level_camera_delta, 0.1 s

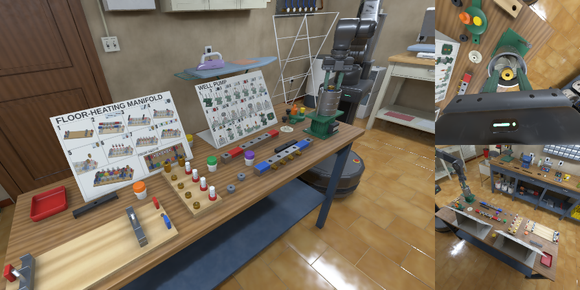R 502 285 931, 0 100 0, 96 0 -29, 39. Base. Camera 1297, -2 52 85, 100 4 0

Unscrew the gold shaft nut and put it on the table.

R500500500500500500464
